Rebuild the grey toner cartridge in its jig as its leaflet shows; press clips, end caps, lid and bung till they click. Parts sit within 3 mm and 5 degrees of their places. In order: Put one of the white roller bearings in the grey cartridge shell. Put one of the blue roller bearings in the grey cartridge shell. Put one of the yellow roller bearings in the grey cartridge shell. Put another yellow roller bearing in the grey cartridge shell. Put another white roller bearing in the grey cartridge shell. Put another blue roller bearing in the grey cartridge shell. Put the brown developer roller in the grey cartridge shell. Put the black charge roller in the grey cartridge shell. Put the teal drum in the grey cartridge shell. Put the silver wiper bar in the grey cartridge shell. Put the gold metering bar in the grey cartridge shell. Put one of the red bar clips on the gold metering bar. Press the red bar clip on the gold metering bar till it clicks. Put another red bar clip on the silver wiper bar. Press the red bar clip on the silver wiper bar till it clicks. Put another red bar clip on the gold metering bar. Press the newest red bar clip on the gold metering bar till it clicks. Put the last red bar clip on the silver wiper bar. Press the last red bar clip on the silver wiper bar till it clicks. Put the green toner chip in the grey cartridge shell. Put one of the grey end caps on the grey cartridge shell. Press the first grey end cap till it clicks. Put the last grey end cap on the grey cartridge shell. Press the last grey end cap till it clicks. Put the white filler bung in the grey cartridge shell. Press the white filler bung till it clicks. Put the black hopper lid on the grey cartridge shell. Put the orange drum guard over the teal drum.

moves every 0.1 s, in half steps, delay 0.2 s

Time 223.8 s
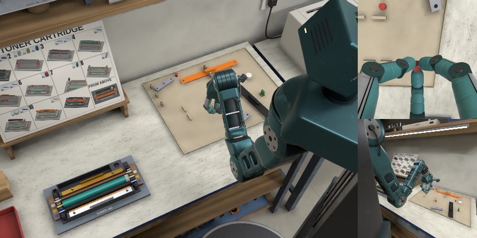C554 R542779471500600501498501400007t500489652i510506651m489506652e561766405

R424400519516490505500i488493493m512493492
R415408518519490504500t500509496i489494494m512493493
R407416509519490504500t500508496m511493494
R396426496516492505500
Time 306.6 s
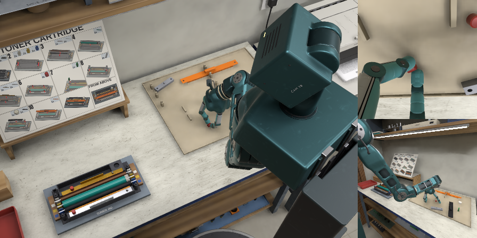C554 R541808476491599492597506476076t500488653i598557635m488507653e556761412

hold
hold
R500494500
R500486500
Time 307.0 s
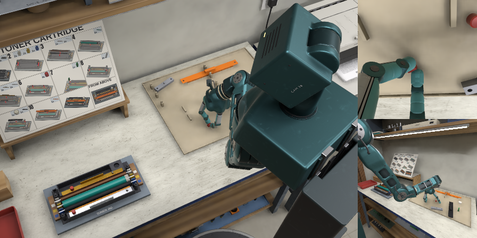C554 R541808476491599492597506476075t500488652i598557635m489506652e556761412

R499482502
R500484500
hold
hold
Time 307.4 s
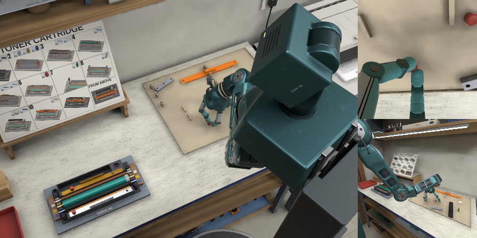C554 R541805476491599492597506476075t500489652i598557635m489506652e556761412

R500500500
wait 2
R500496500
R500490500
R500482500
R499478502
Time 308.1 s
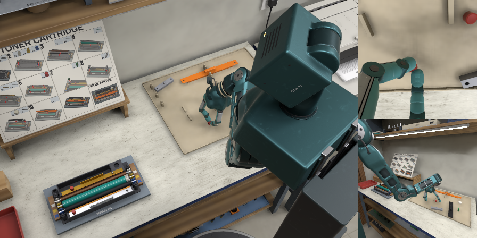C554 R541804476491599492597506476075t500489652i598557635m489506652e556761413

R495472506504496495500
R489470515511494488500
R478476524519492484500
R466488530523490482500
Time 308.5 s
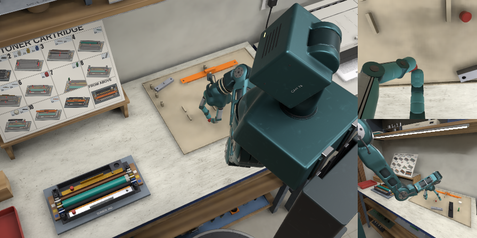C554 R541799477493599493597505477075t500489652i598557635m489506652e556760414

R460496531524488480500
R462500529526488482500
R466500527526490482500
R472498524526490482500
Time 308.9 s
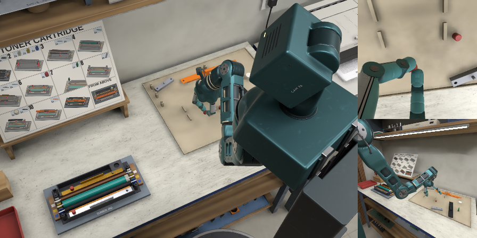C554 R536796482504600505598497483075t500489652i598557635m489506652e551760414

R481496519527488483500
R488492513527488483500
R493488510529490484500
R501486506528490486500
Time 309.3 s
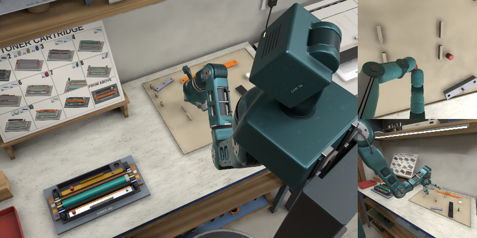C554 R530796489518594527598484490075t500489652i598557635m489506652e546762411

R508486499528488486500
R512486494528488486500
R517488487528490486500
R519492484529490487500
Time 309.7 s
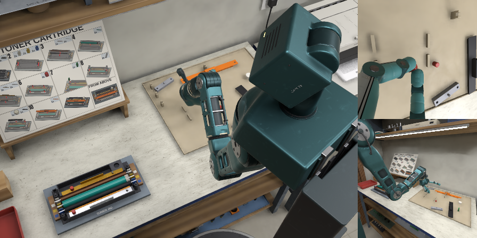C554 R530792491526584547596474494075t500489652i598557635m489506652e545765403

R520498480529490487500
R519504477529490487500
R518512476529488487500
R513520475531488488500
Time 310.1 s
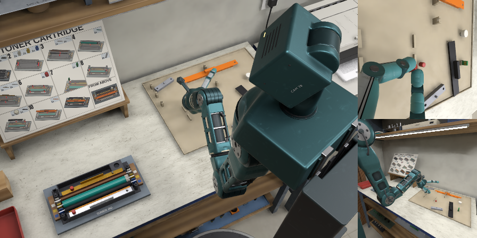C554 R534790488530569566593465495075t500489652i598557635m489506652e548769390

R504526474530490490500
R499532474529490491500
R496538482522492494500
R496540492514496495500
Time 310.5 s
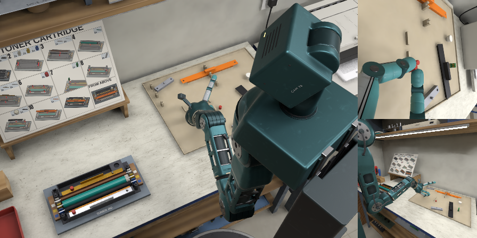C554 R536793483530550581590457493075t500489652i598557635m489506652e552770373

R496532499
R499524502
hold
R500502500500498500500
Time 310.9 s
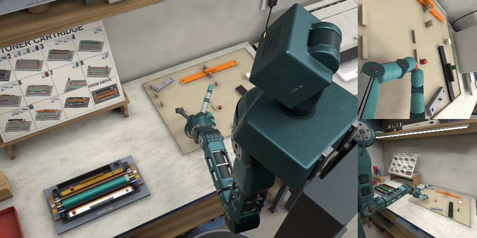C554 R535801481529540587589454492075t500489652i598557635m489506652e554770366

hold
hold
R500508500
R500514500
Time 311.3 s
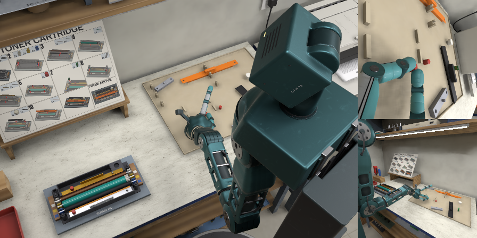C554 R535802481528539588589454492075t500489652i598557635m489506652e554770366

R500514500
R500512500
R500510500
R500508500
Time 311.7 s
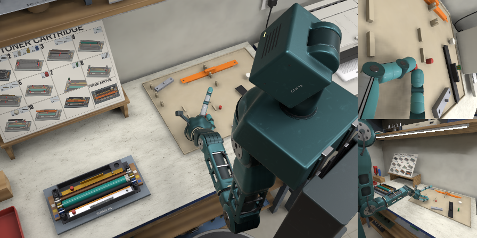C554 R535804481528540587589454492075t500489652i598557635m489506652e554770366

R500504500
hold
hold
Rt500487500m491505500
